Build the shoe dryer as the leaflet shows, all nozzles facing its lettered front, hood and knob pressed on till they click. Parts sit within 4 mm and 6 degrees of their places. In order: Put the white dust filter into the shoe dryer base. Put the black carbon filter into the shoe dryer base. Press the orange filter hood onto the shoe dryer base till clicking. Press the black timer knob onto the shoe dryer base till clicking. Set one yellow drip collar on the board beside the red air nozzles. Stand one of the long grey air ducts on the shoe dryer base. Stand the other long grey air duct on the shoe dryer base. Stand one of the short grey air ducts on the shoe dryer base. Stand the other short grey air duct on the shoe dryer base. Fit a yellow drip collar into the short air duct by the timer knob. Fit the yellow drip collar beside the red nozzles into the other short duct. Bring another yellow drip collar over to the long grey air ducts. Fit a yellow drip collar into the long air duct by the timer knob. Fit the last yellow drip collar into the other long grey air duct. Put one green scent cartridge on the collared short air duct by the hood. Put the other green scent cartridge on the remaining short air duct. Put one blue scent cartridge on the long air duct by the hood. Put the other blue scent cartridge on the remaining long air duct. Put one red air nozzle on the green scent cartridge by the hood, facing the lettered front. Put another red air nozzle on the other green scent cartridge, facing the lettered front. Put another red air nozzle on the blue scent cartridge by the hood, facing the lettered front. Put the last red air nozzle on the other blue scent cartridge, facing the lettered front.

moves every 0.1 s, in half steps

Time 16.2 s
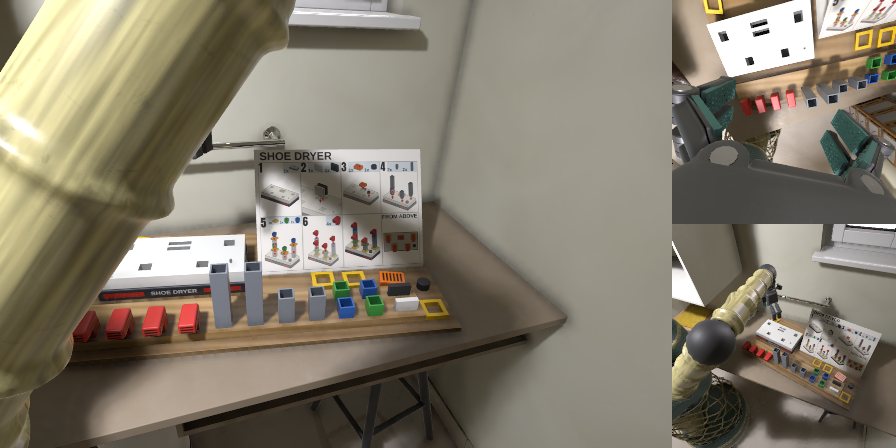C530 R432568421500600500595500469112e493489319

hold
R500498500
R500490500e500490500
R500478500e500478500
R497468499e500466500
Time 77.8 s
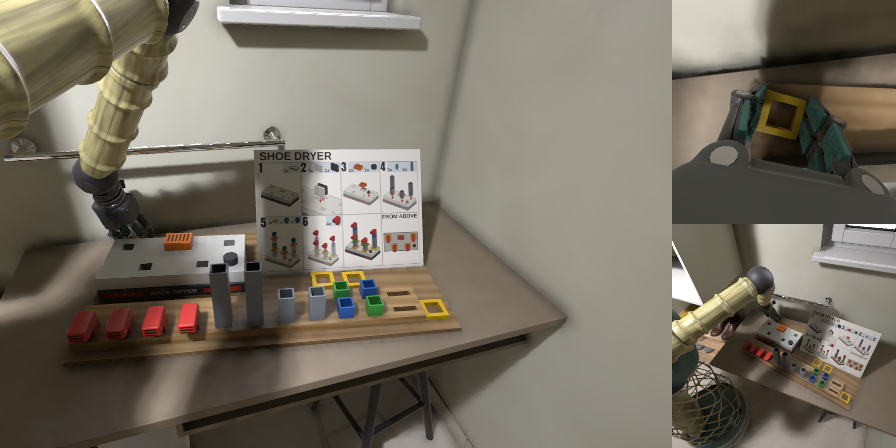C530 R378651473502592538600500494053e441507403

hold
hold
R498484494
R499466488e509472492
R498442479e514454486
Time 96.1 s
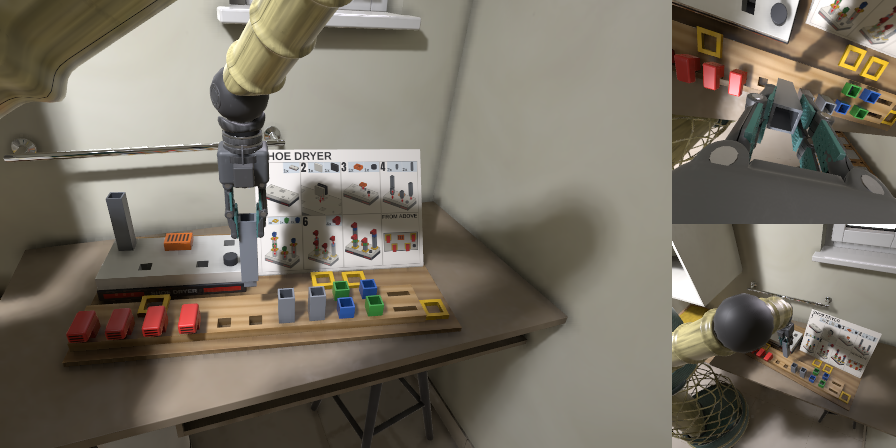C530 R465596414500600501598500519031e516466332

R458468588e461498560
R456484592e458506570
R456494592e456512571
R456500592e454520572
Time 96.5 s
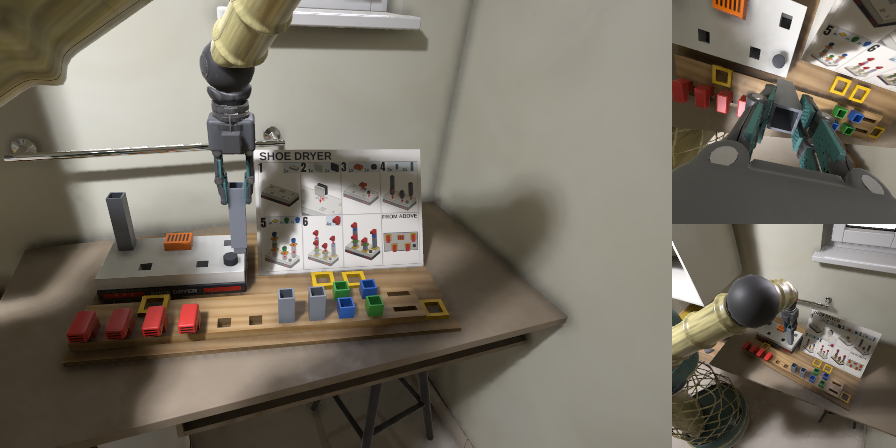C530 R455592434500600501598500518031e507467347

R456504592e453524573
R458514591e453528573
R460526585e455534569
R470538566e464538558
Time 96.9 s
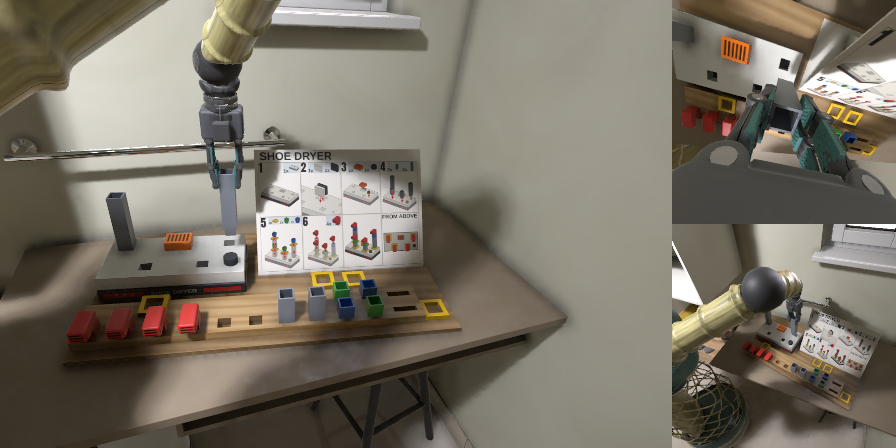C530 R447594451500600500598500518031e496473363

R478544546
R490540524
R497532507
R500518500
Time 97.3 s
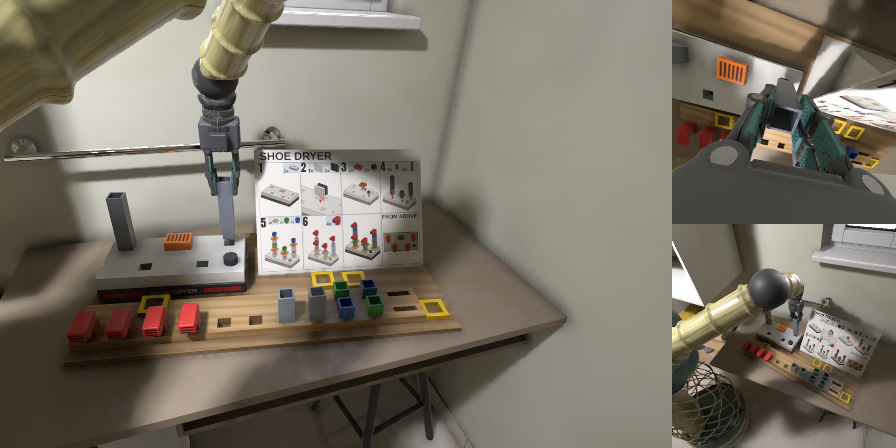C530 R443603460500600501598500518031e492479371

R502508499
R500502500
hold
hold
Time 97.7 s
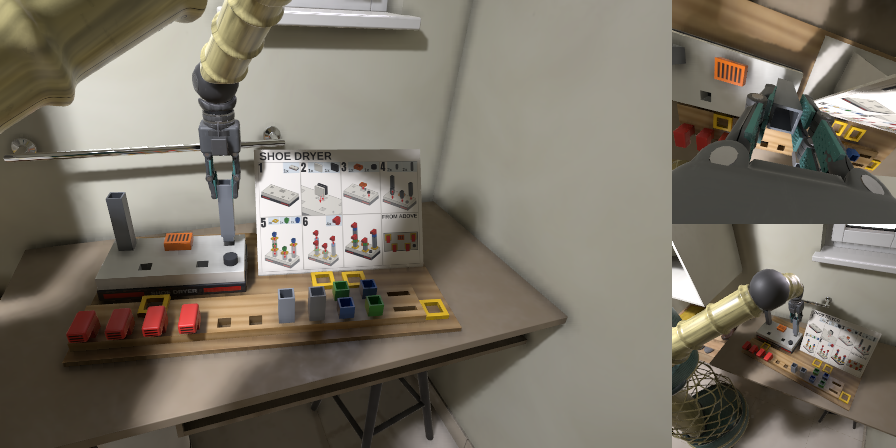C530 R443604460500600501598500518031e491480371

hold
R501500497
R501504497
R499506498
R499508498500498500500
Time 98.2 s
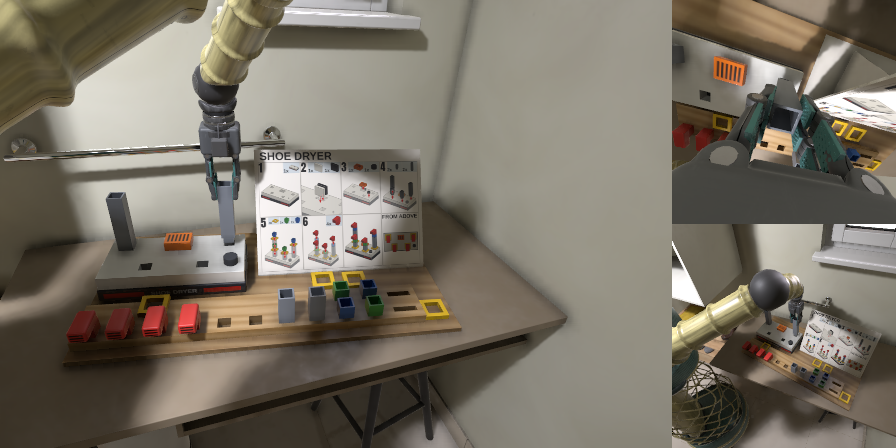C530 R443605460500600501598500518031e492480372

R500510500
R500510500
R500510500
R499510498
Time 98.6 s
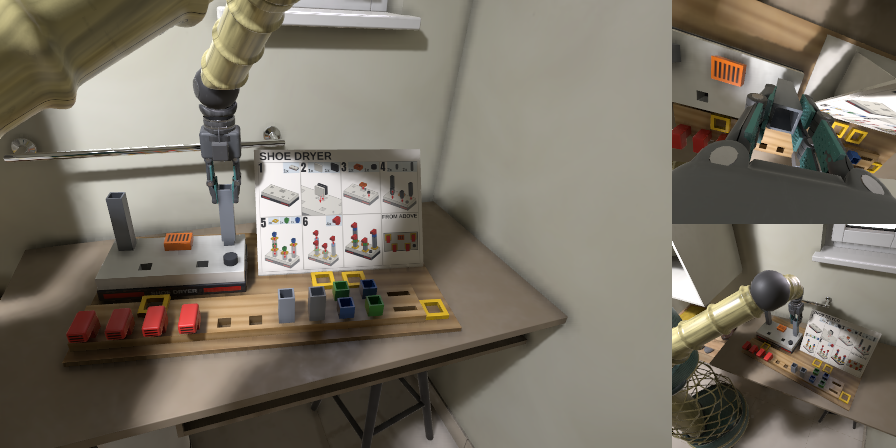C530 R443608460500600501598500519031e491481372

R499510498
R500510500e504508502
R500510500e504510502
R500510500e502508503
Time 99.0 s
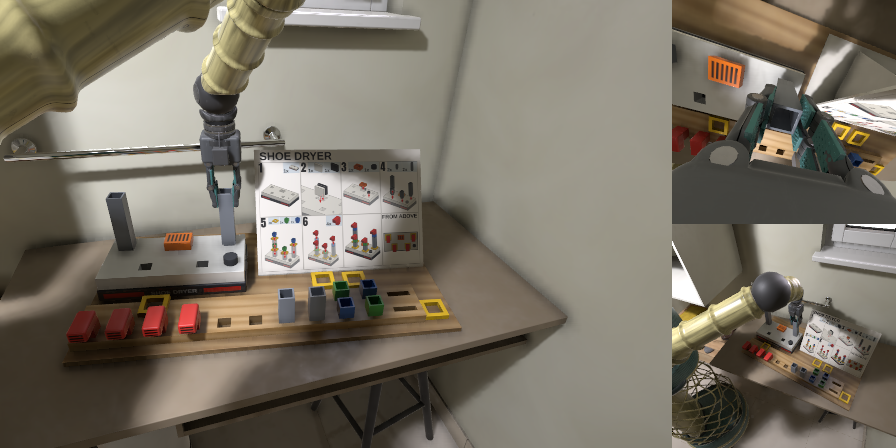C530 R443610460500600501598500519031e492483373

R499506498500500500510e501504502
R497502499500500500509
hold
hold
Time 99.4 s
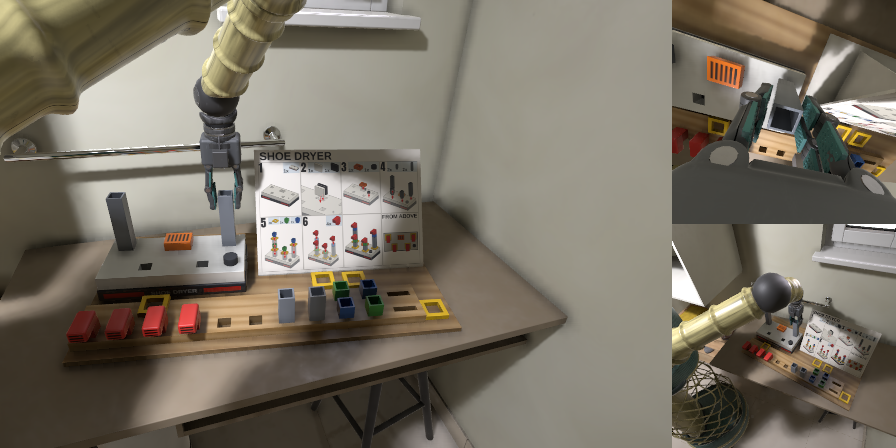C530 R443611460499600502598500519040e492484373

hold
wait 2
R500484500
R500468500
R499450498
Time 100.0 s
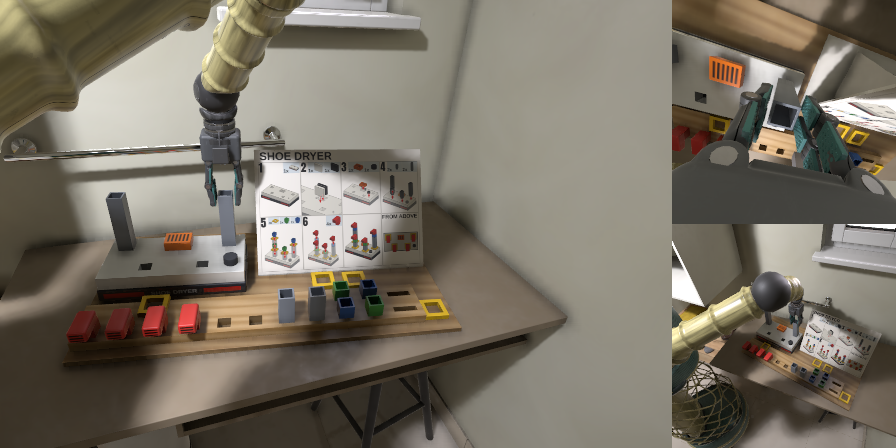C530 R443609460499600502598500519040e492482372

R501440497500500500504e505472479
R508428490e514464467
R516424477e521460457
R531442457e534464446
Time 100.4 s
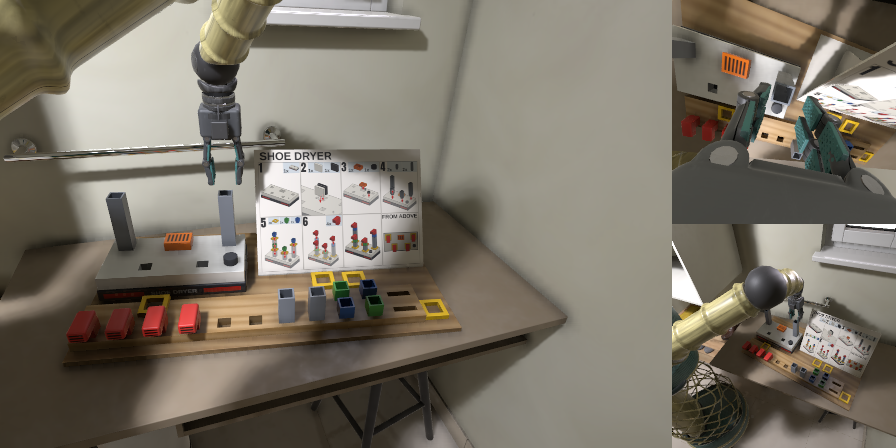C530 R445593457500600502598500519044e495473365

R546474440e543476442
R554508430e549488443
R557532428e549500448
R556546426e548508453
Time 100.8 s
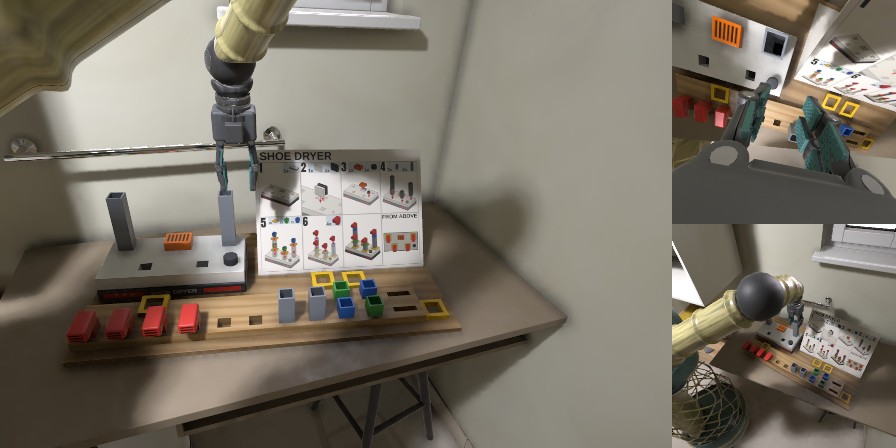C530 R455592445500600502598500519044e505470352

R557546428e546510454
R557548428e544512454
R556552429e542516455
R554554430e541518458
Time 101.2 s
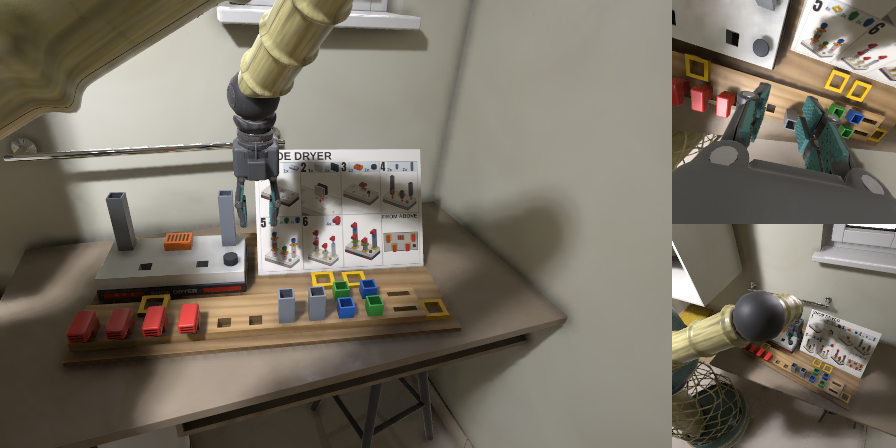C530 R469604427499600502598500519044e515473342

R555554431e538518460
R551558437499502498500e534522468
R545564441e531528474
R533564456
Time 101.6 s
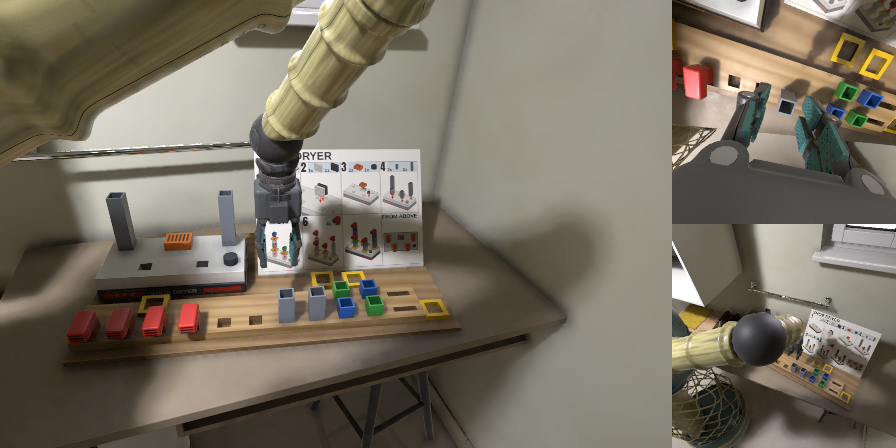C530 R480617413500600502598500519044e523478334

R521560471
R512546485
R504530495
R499518498
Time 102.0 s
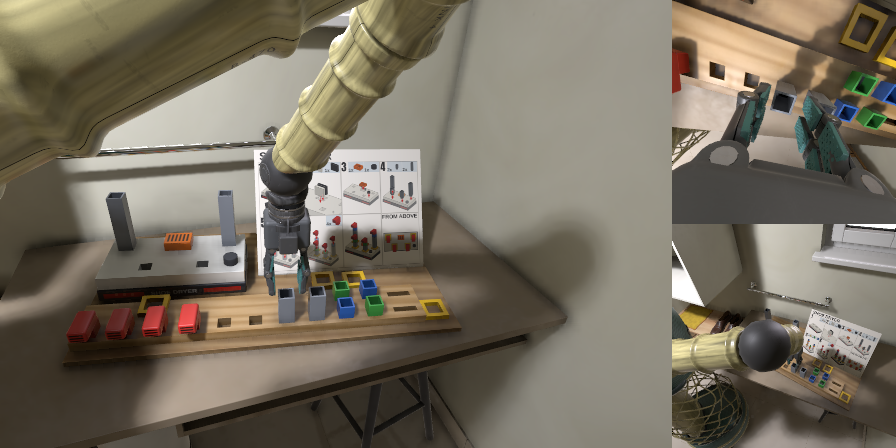C530 R484628409500600501598500518044e524482336

R500508500
R500502500
hold
hold
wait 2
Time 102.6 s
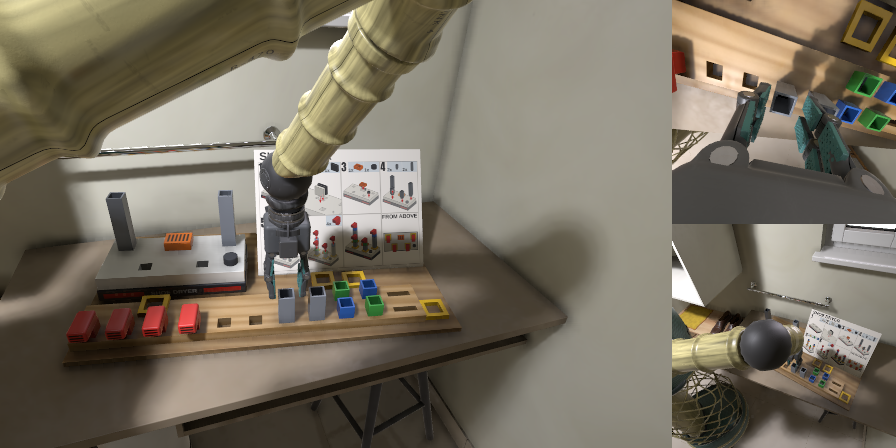C530 R484629409500600502598500519044e524483337

R498512501e503514505
R497526502
R498534501
R500534500
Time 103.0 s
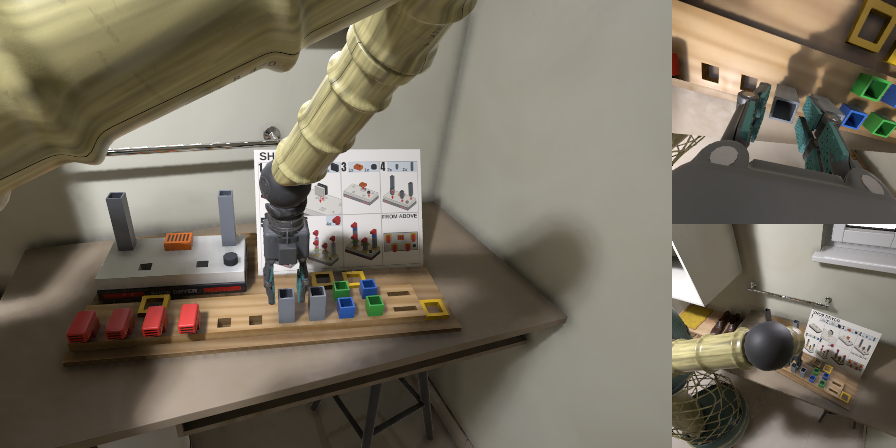C530 R483634409500600501598500519044e524486339

R500526500
R499518498
R498508501
R498502501
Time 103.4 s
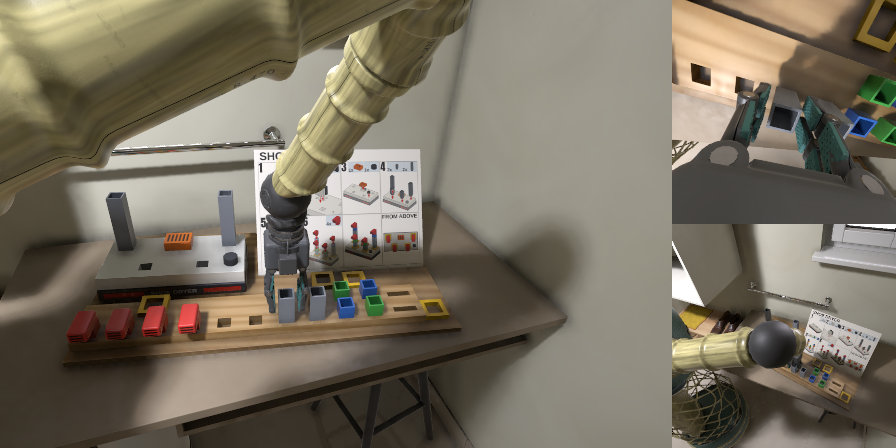C530 R484638409500600501598500519044e523488342

hold
R499500498500500500482
hold
hold
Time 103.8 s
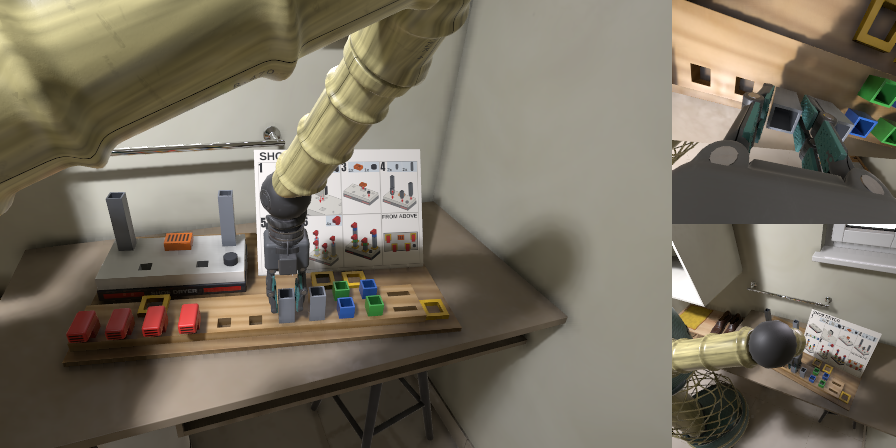C530 R483638409500600501598500519031e523488342

hold
hold
R498498501500500500493
hold
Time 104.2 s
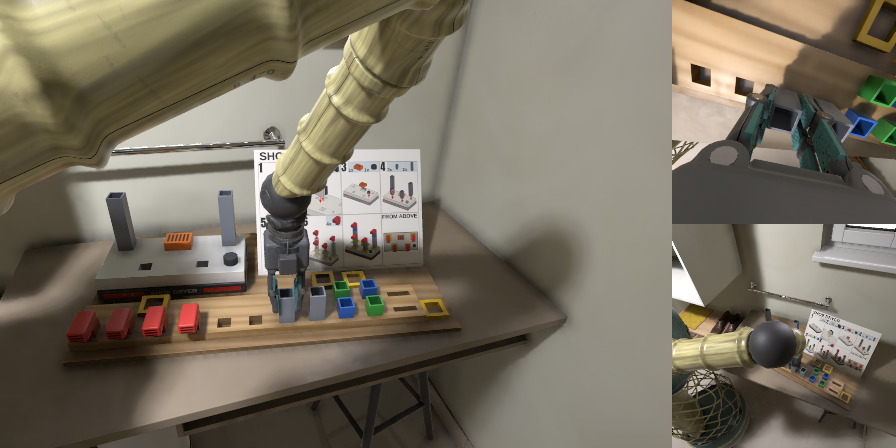C530 R483638409500600501598500519031e523488342

R500500500500500500504
R499500498
hold
hold
hold
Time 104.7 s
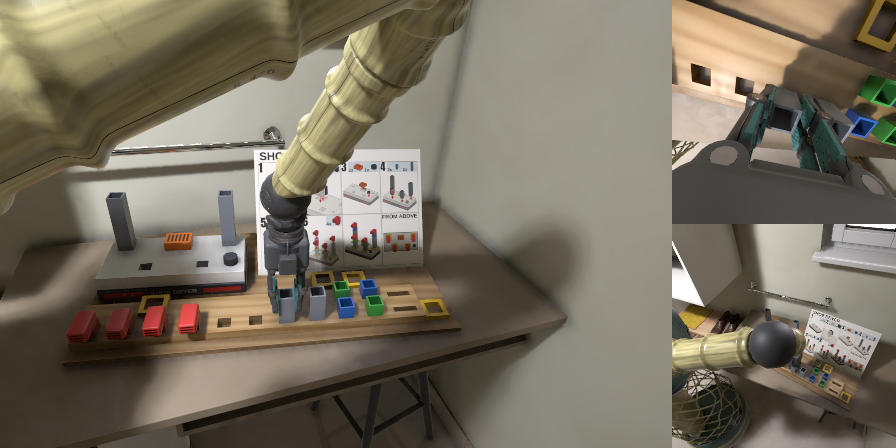C530 R483638409500600501598500519031e523488342

R498486501
R498472501e507490481
R500460500
R500450500
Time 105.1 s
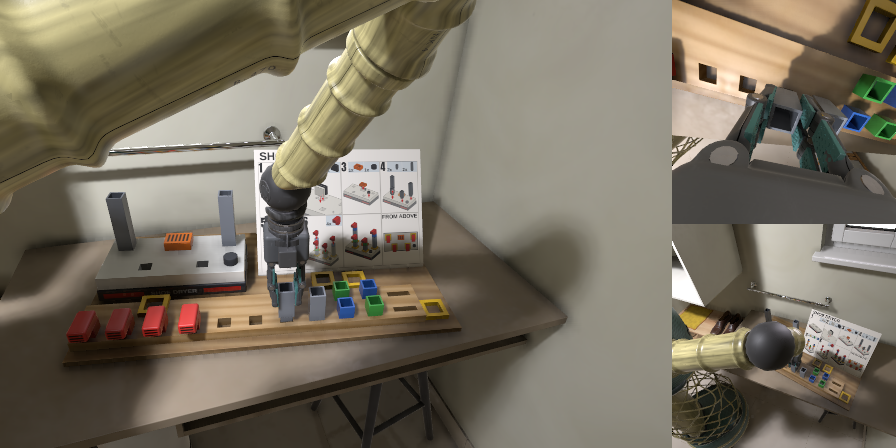C530 R483633409500600502598500518031e524486339

R493432507
R484420516e497464473
R469424536e486472497
R453442556e471478529
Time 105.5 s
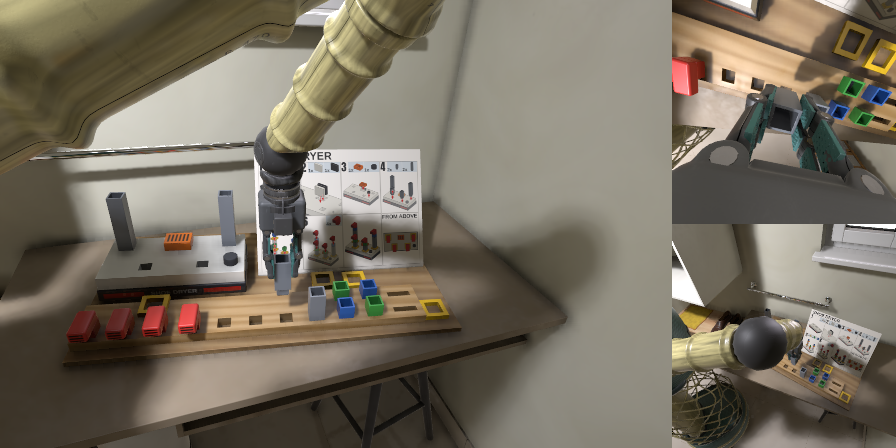C530 R480617413500600502598500519031e523478334

R437468567e457488558
R425490567e450498572
R412498555e445498573
R403498542e442494568
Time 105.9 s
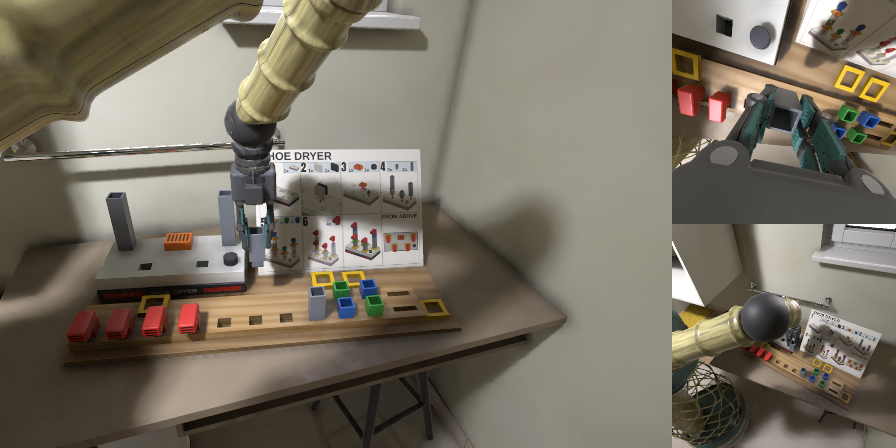C530 R464613427500600501598500518031e512476349

R400500527e442492561
R396500517e441490556
R396500510e439490553
R395498506e437490550
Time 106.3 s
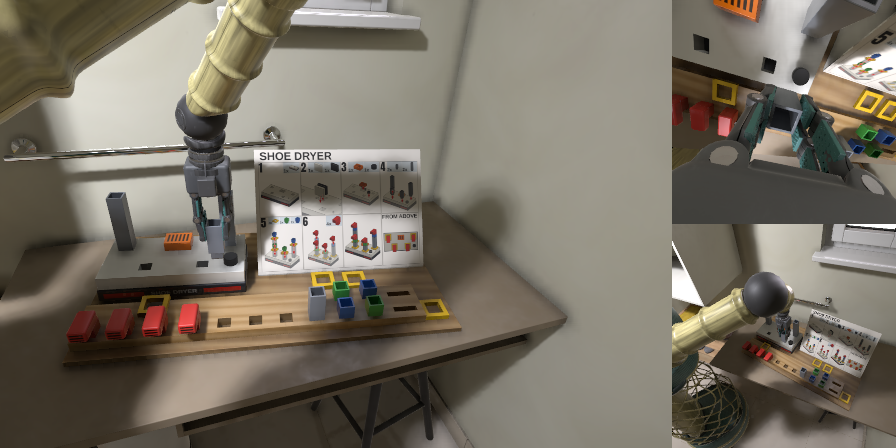C530 R441613431500600501598499519031e498474362

R394498504e435490546
R395500501e432492546
R395502501e432498546
R400508502
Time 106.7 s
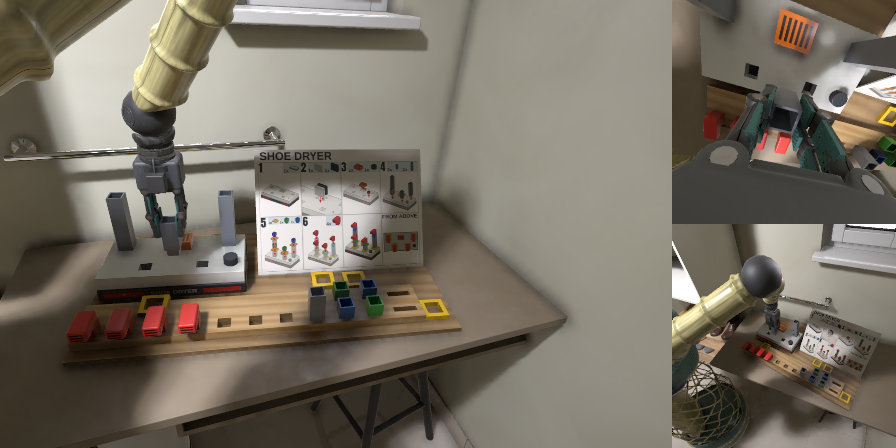C530 R421613431500600501598500519031e483472373

R417520503
R438530501
R464532500
R486528500e490518517
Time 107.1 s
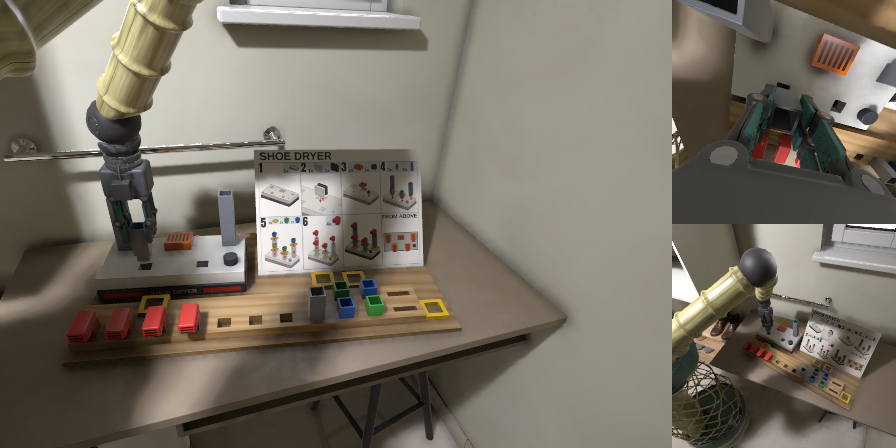C530 R404618432500600501598500519031e470474381

R497518499
R500510500
hold
hold
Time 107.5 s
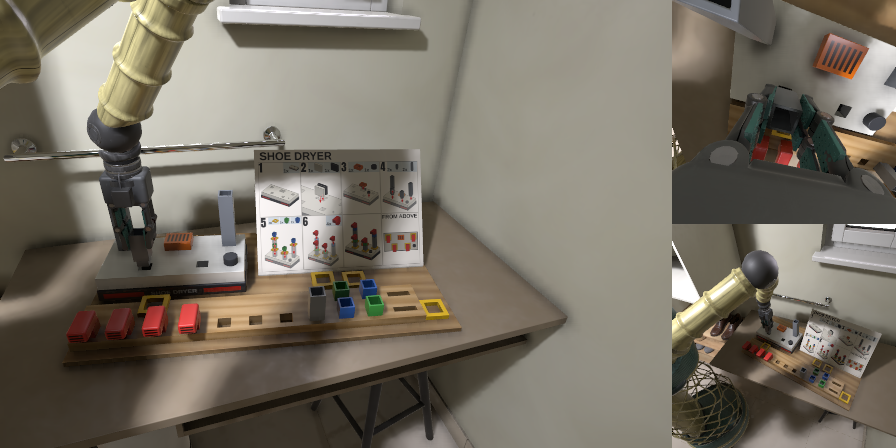C530 R403622432500600501598500519031e470477383

hold
hold
hold
R500502500
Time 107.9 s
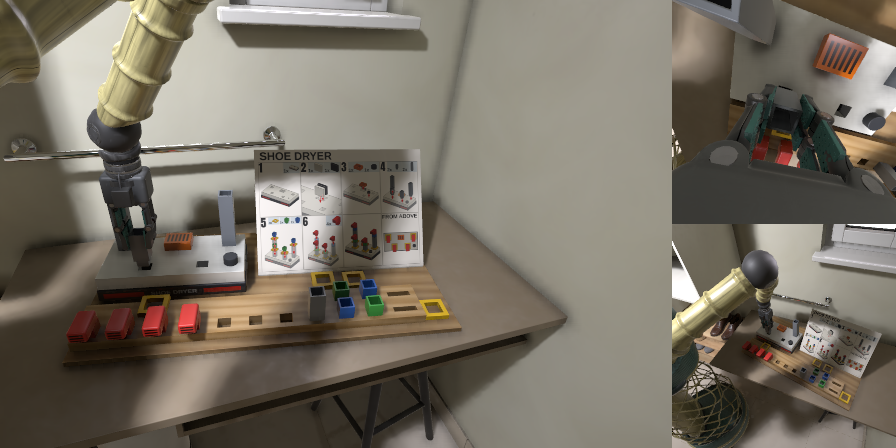C530 R403622432500600501598500519031e470476382

R500506500
R500510500
R499510498
R499510498
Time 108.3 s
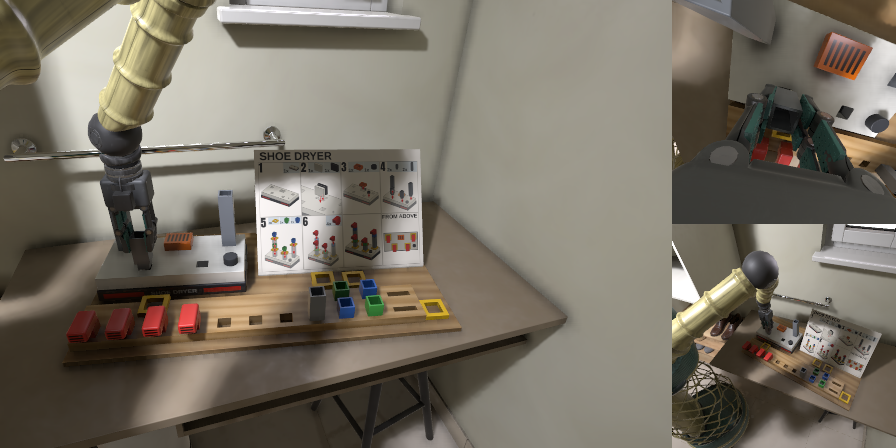C530 R403624432500600501598500519031e469477383

R500510500
R500510500
R500510500
R499510498
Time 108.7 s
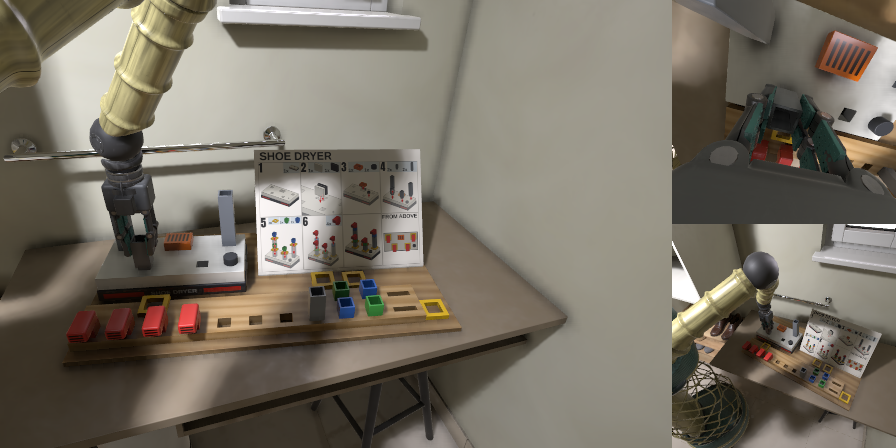C530 R404627432500600501598500519031e469479384

R499510498
R500508500
R500506500500500500510
R500504500500500500509
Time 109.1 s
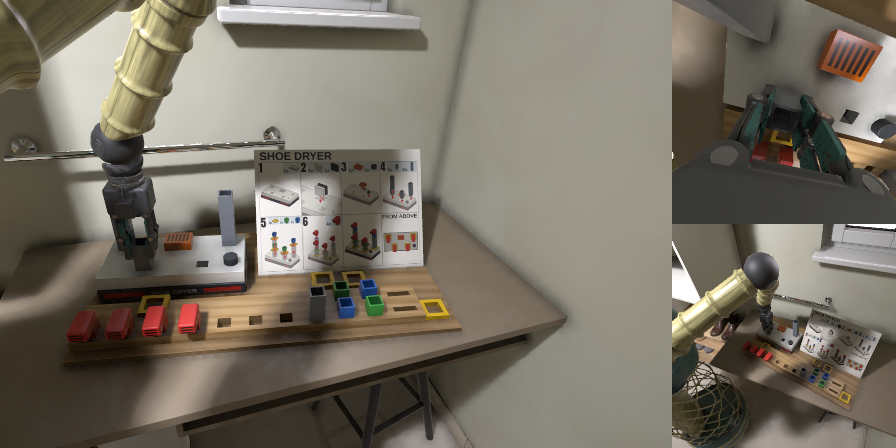C530 R404628432500600501598500519032e468480385

hold
hold
hold
hold
R499484498
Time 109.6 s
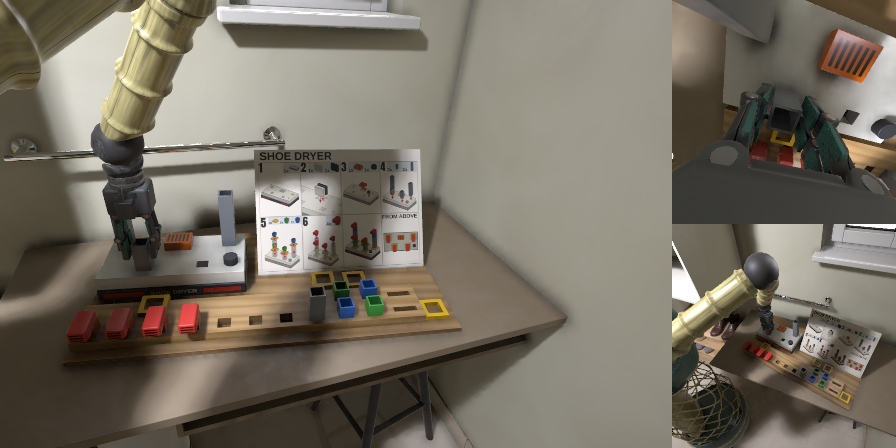C530 R404628432500600501598500519040e468480385

R499466498e513482484
R500450500e519476478
R503440501501500502504e520468472
R514426500e531460460
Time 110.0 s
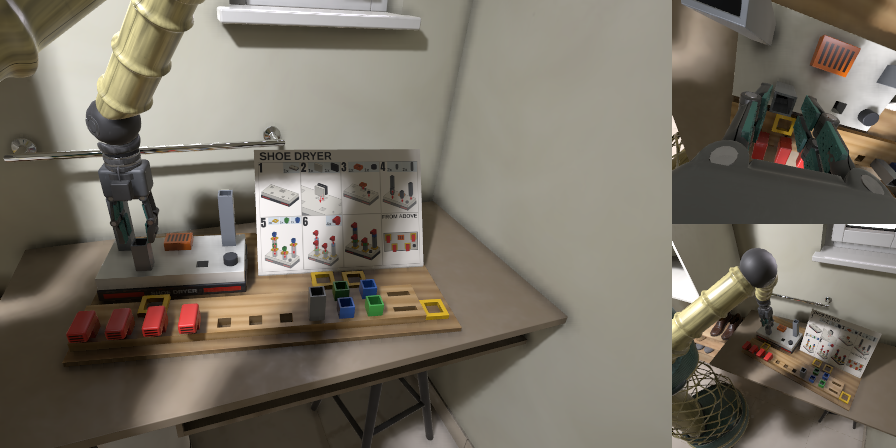C530 R404618432499600502598500519041e471474380

R531418499e544460451
R558428497e560468445
R584448499e570482443
R598474499e572498446
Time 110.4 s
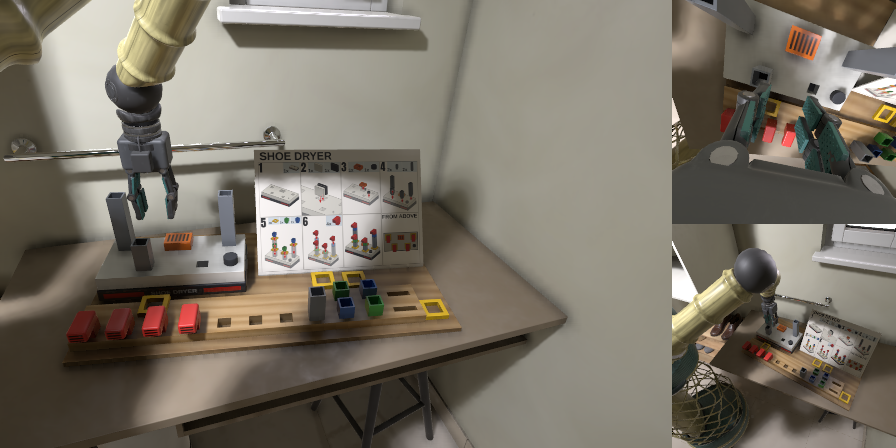C530 R419602431499600502598501519044e484467368

R603494498e571510452
R604508497499500498500e567518457
R604516497e562520460
R605518494e559518458
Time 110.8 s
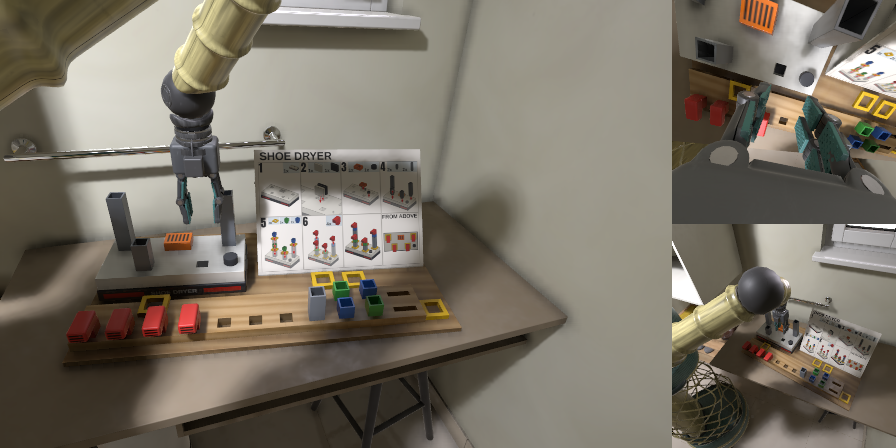C530 R442604431499600502598500519044e499470358

R605520492e557520456
R602520487e556522455
R601520482499500498500e555522453
R600520476e553522450
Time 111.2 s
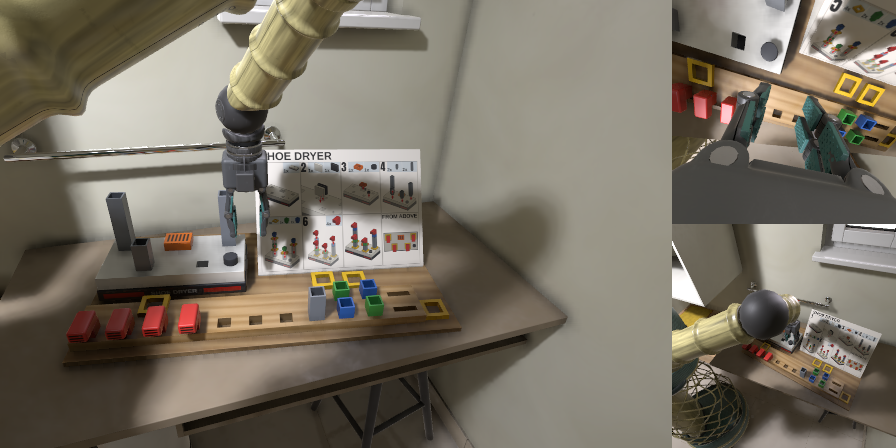C530 R465609428499600501598500519044e512475348

R598522470e551522446
R595524462e549520443
R589526457e546520443
R587534454e542522445
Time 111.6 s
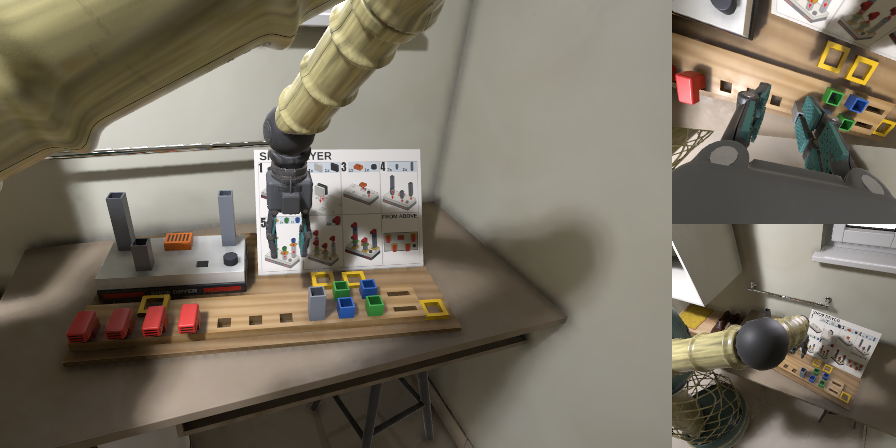C530 R486615419499600501598500519044e524480335

R581540455e538526453
R562546463e529528468
R543548474
R523542487
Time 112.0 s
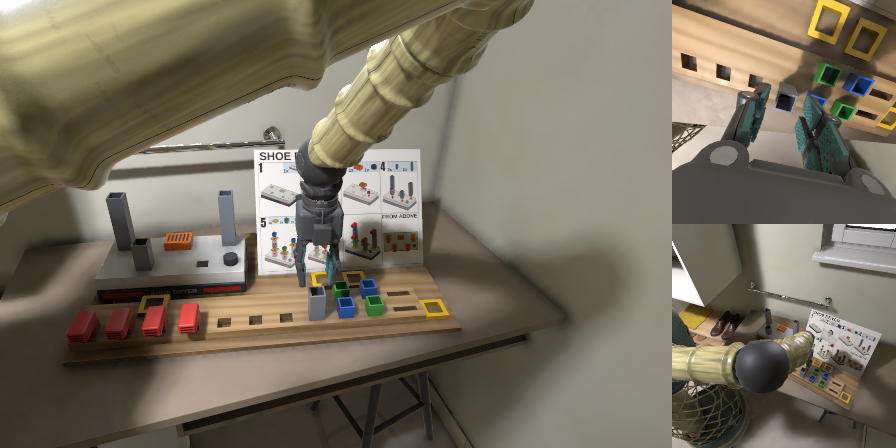C530 R498624412499600501598500519044e530486327

R508530494
R501518497
R499510498
hold
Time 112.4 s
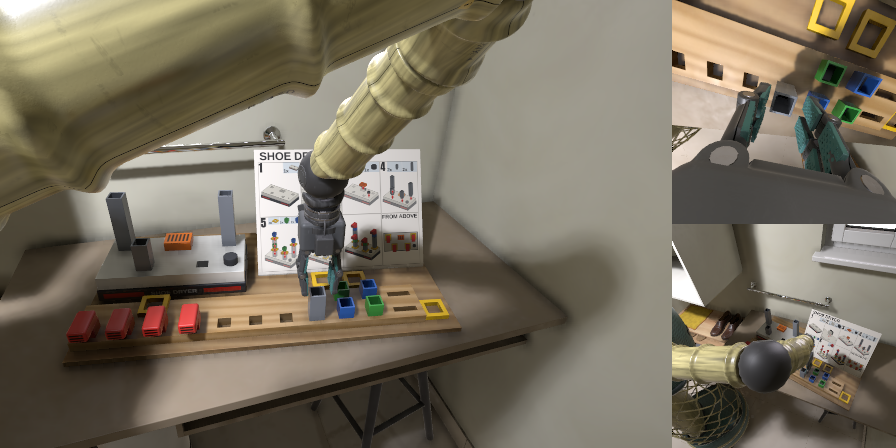C530 R499629411500600501598500519044e530488329

R498500501
hold
hold
R497512499
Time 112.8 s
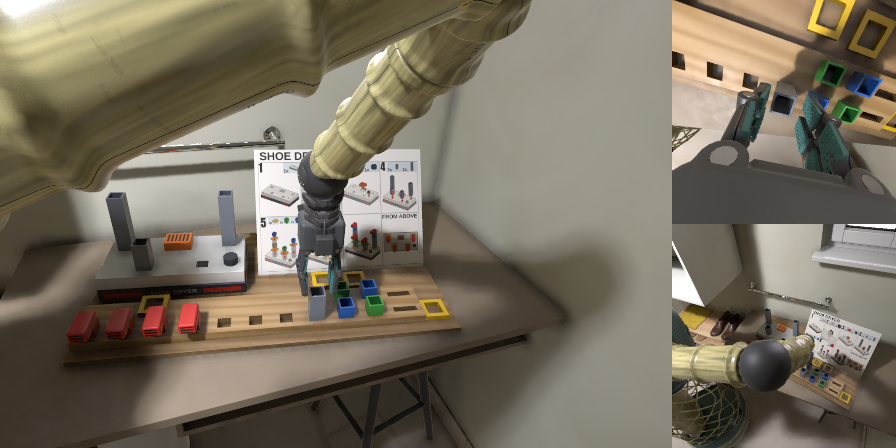C530 R499629412500600501598500519044e530488329

R497526499e500518514
R498532501e503522512
R499532503
R500528500
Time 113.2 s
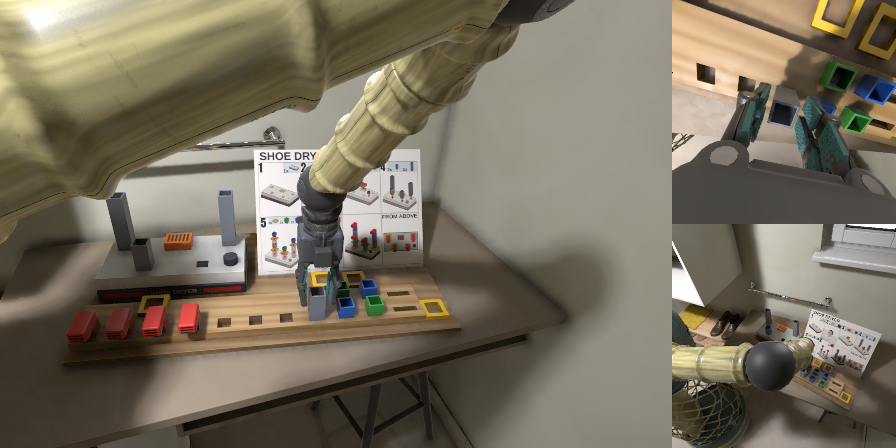C530 R499636412500600501598500519044e530492332

R497518499
R497508499
hold
R500500500
R499500498500500500482
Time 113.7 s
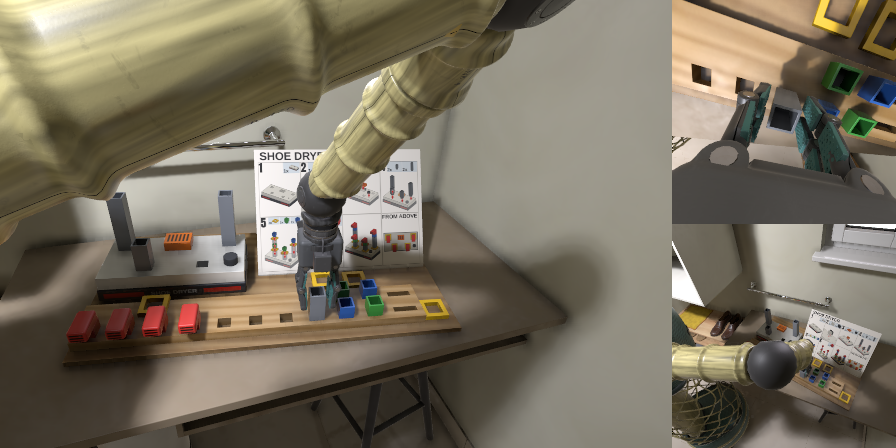C530 R499638412500600501598500519044e530493334

hold
hold
hold
hold
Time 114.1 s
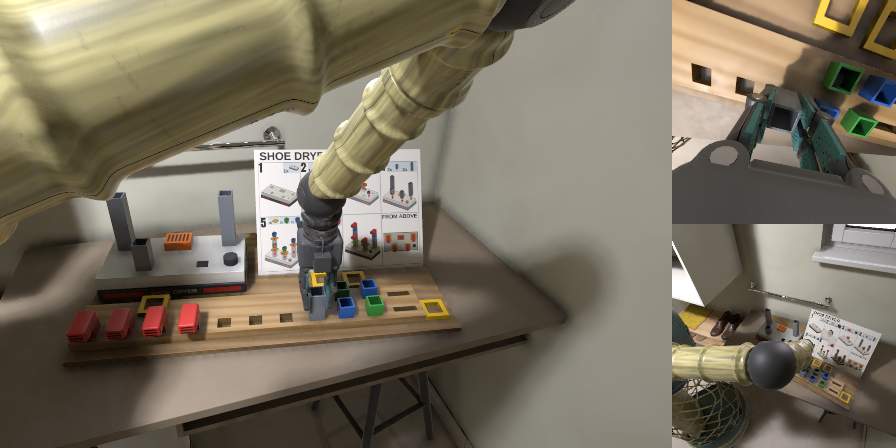C530 R499638412500600501598500518031e530493334

R498498501500500500493
hold
R500498500500500500504
hold
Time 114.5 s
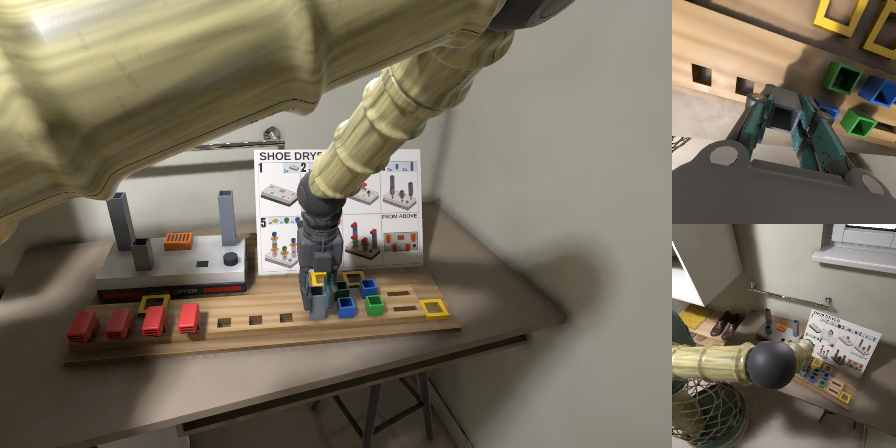C530 R499638412500600501598500518031e530493334

hold
hold
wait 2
R497486499
R498470501
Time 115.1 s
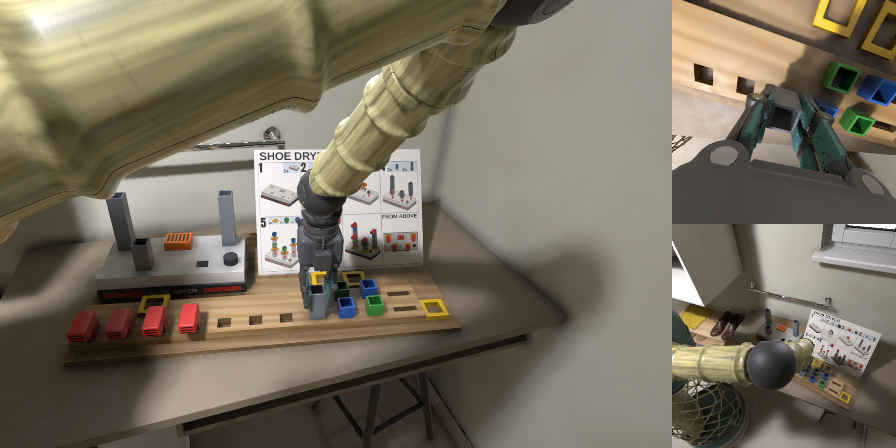C530 R499636412500600501598500519031e530493333

R498456501
R497444499e504476471
R489424505e500468468
R477410513e492458477
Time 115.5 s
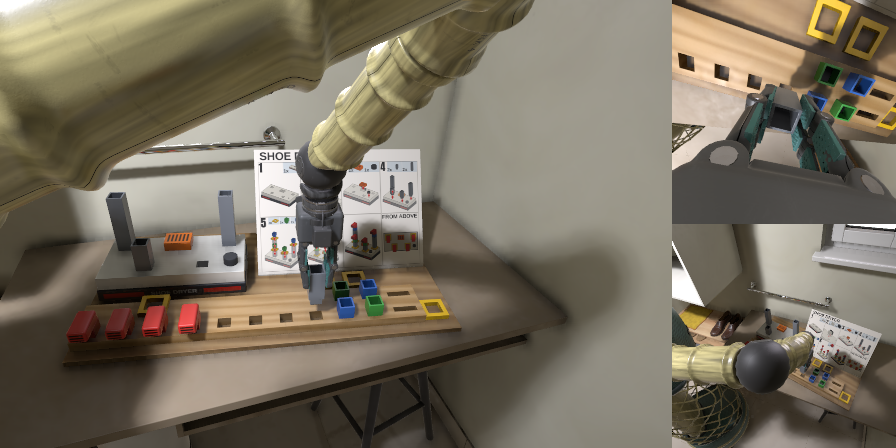C530 R497622413500600502598500518031e530487327

R453414527e479456502
R429434541e466464532
R413464549e454474560
R404488555e448484576
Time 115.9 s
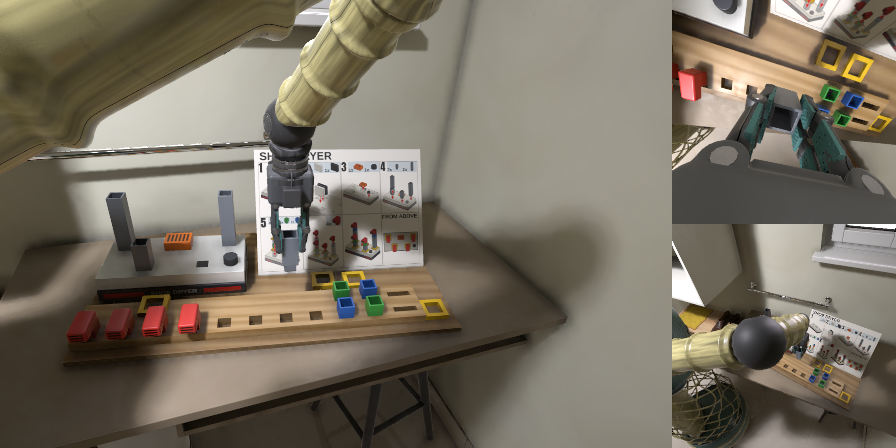C530 R481610421500600501598500519031e523478333

R400502553e447494582
R399506547e446496577
R394506540e441496574
R394506535e440496569
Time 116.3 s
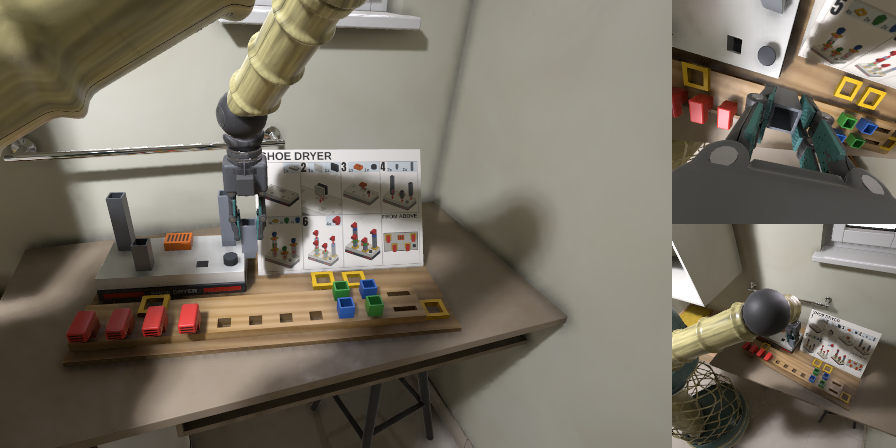C530 R459612431500600501598500518031e510477351

R392506529e438498566
R395512523e437500564
R409522518e443506558
R428530515e453514551
